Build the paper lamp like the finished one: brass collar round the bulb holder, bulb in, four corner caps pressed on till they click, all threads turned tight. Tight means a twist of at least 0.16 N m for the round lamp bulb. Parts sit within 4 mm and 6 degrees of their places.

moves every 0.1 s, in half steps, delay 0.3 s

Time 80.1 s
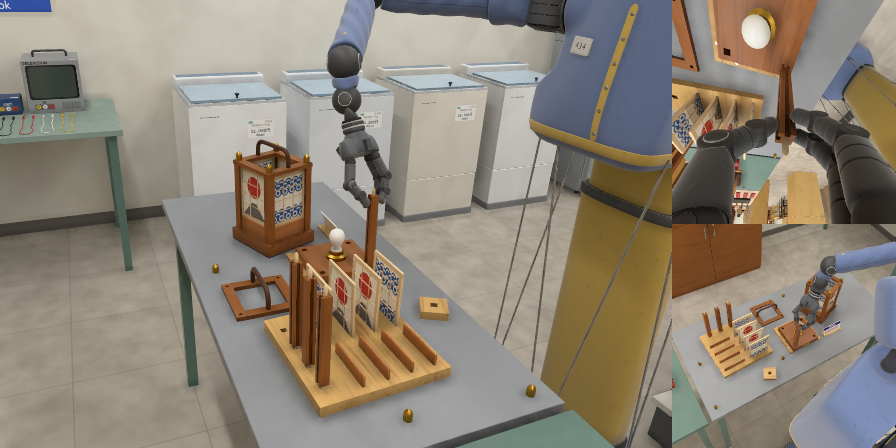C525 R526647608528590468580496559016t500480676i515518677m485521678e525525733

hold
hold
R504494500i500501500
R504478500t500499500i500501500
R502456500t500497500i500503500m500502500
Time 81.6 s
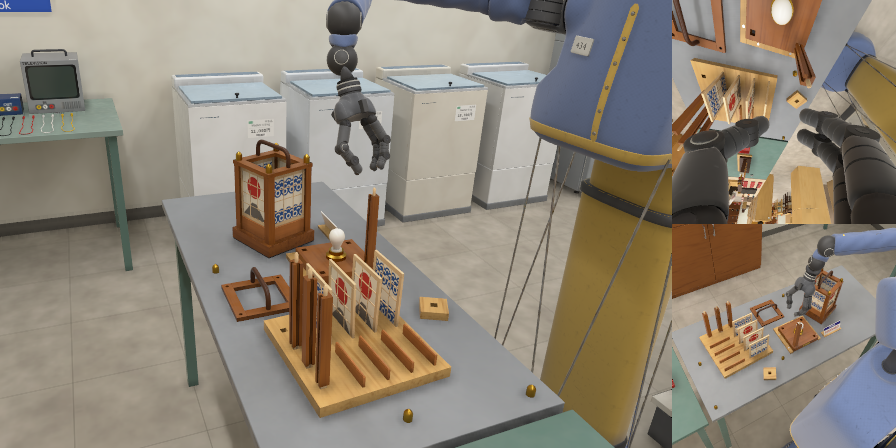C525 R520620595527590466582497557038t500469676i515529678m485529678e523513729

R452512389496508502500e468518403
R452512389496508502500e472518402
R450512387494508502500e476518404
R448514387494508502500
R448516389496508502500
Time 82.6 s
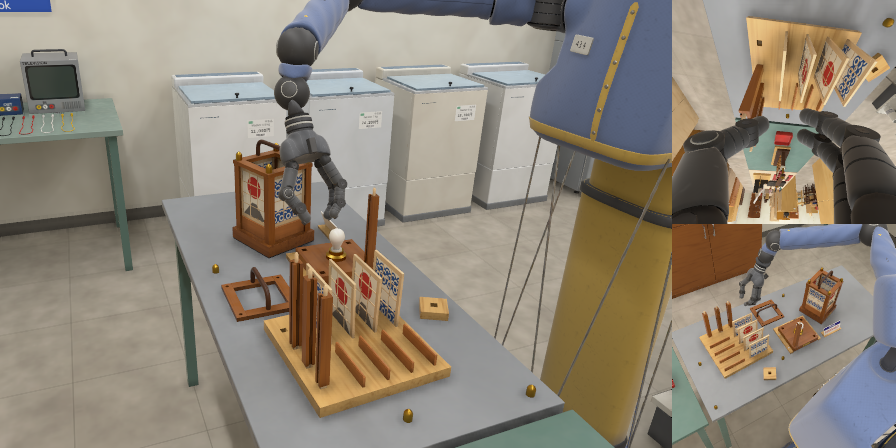C525 R491628535525587458588498547038t500469676i515529678m485529678e506520675

R481518454
R492524480
R500522498
hold
R502496500500502500500
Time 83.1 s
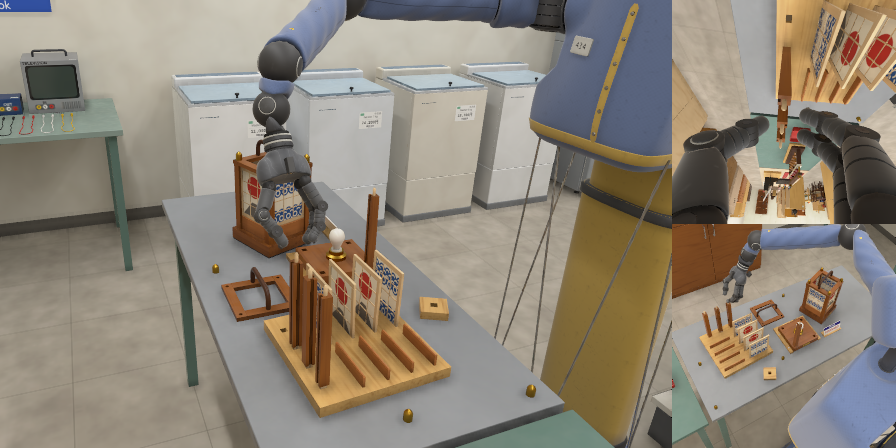C525 R482633516522587455590500545038t500469676i515529678m485529678e506523653

hold
hold
hold
hold
hold
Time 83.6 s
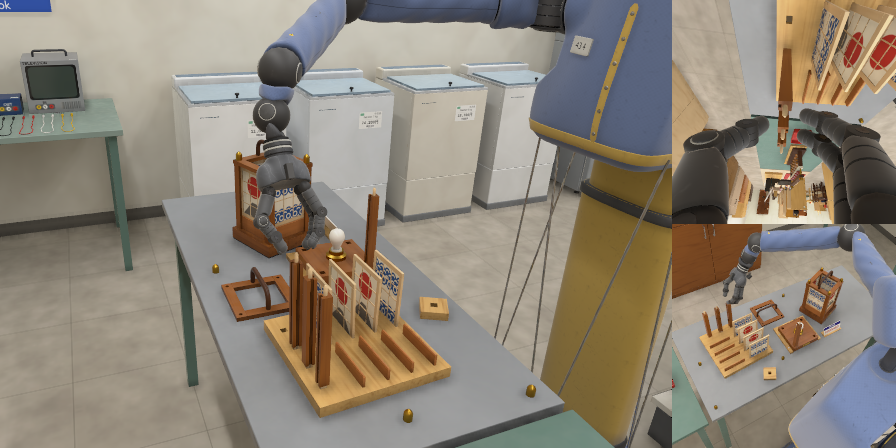C525 R482635516522587455590500544038t500469676i515529678m485529678e506526652

hold
R502518500
R502538500
R502548500
R502542498
R504536500500502502500
R504530500
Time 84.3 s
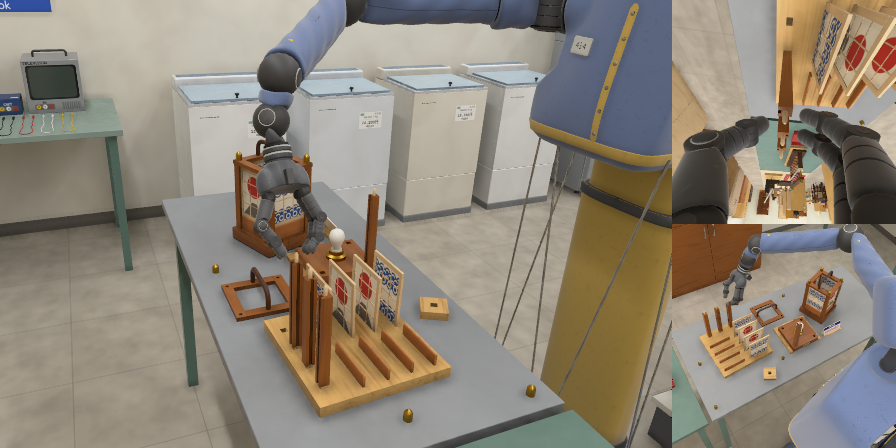C525 R482639516522587455590500544038t500469676i515529678m485529678e506528652

R504516500
hold
R502498500
R502498500t500503500i500496500m500495500
Rt500504500i500495500
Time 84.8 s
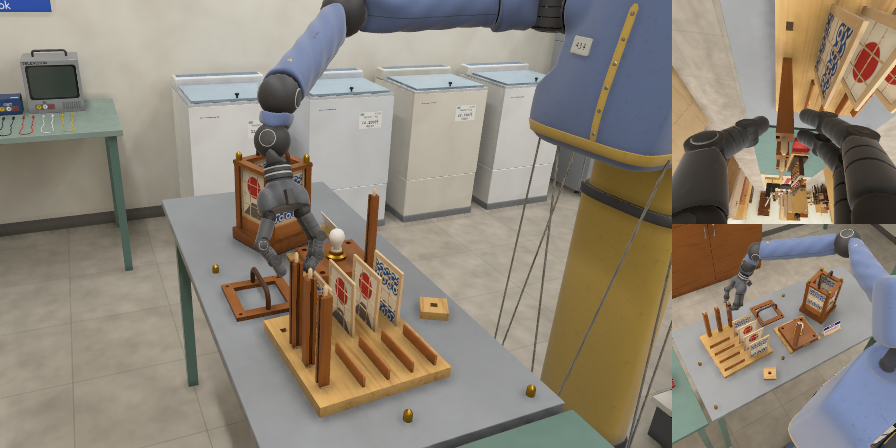C525 R482649516521587455590500543038t500469676i515529678m485529678e507534651

Rm500495500
Rt500504501i500495500m500495500
Rt500504501i500495500m500495500
Rt500504500i500495500m500495500
Rt500506500i500495500m500495500
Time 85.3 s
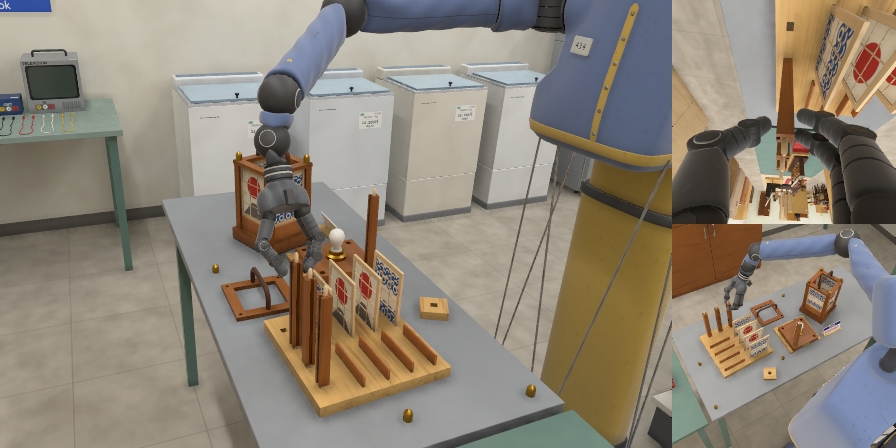C525 R482649516521587455590500543030t500472676i515525678m485525678e507534651

Rt500506500i500495500m500495500
Rt500500499i500495500m500499500
Rt500505498i500496499m500495498
Rt500512495i500493497m500491496
Rt500517493i500490495m500488495
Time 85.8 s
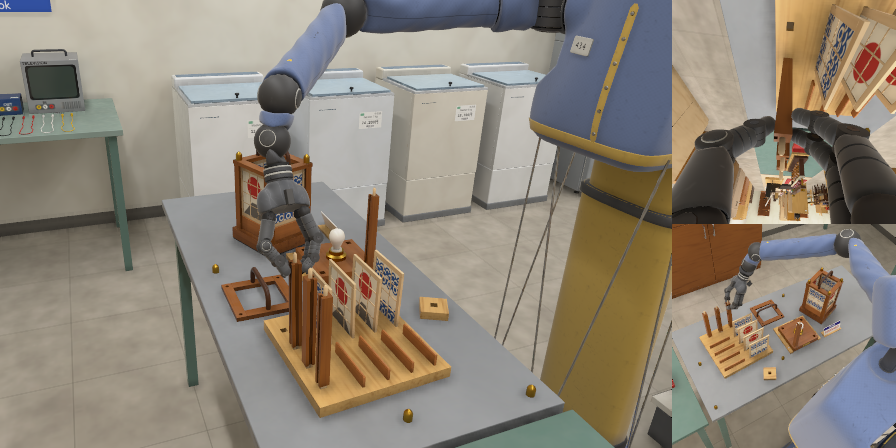C525 R482649516521587455590500543018t500478677i515519678m485519679e507534651

hold
Ri500489496m500488496
hold
R502496498500500500500
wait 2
R504480500
R504462500
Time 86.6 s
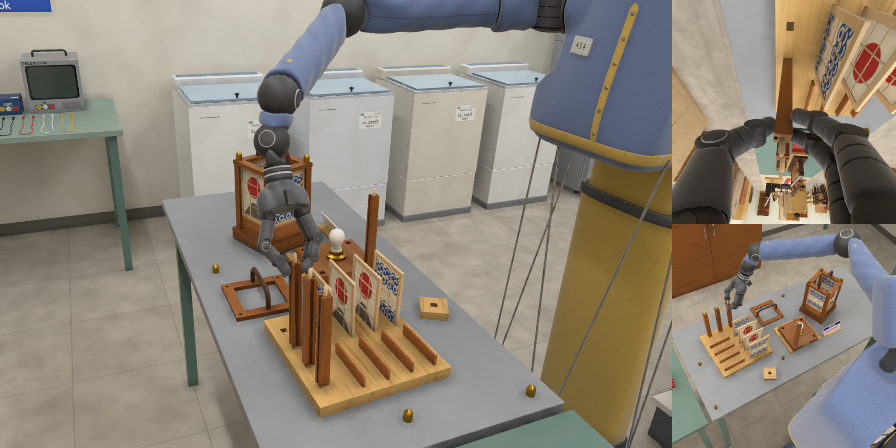C525 R482649516522587455590500544016t500479676i515518677m485517678e507534650

R502436502
R502422512
R495430550
R486448592t500513496m500487495e499466580
R480464620e500470600
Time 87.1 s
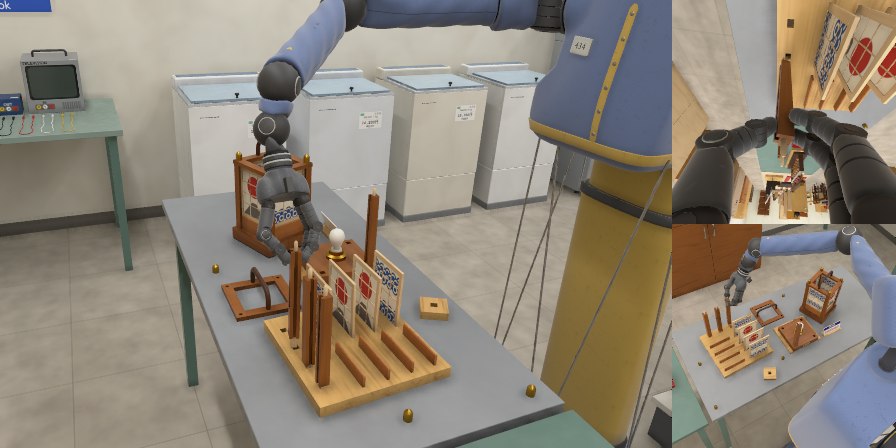C525 R481640517521587455590500543013t500481675i515516677m485517678e506530652

R478470626500502498500e506476602
R478472626
R480468624
R482470624
R484468626
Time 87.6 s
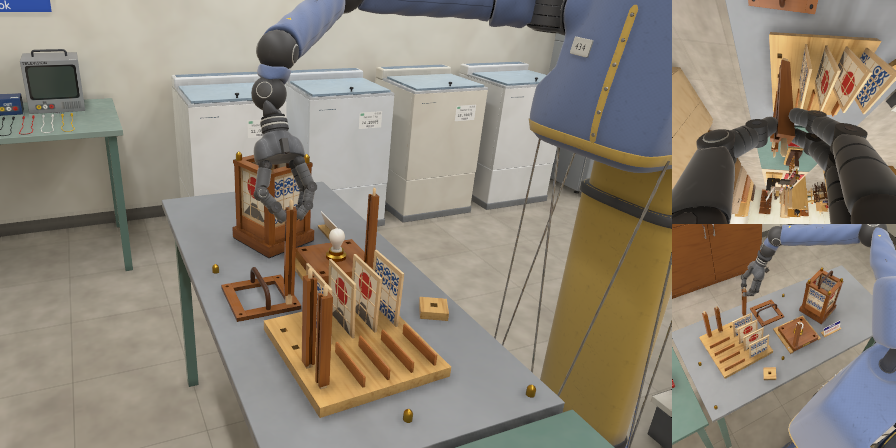C525 R476628543520587454591501542013t500481676i515516677m485517678e506521675

R494468628502502500500e528478601
R506466626
R526464620
R542466617500500498500
R562468611
